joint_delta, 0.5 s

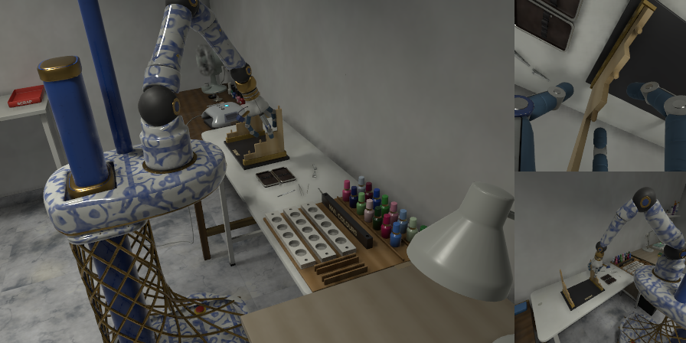R joints -58 40 -21 113 3 17 -48, 459 277 131, 31 -1 -95, 3 100 0, 71, tips 0 -44 147, 37 22 147, -38 22 146. Torso joints 580. Base. Camera -36 -1220 778, 25 85 -46, 94 -32 -9

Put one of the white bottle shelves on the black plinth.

R549403477655532463542501t500499500i500500500m500501500
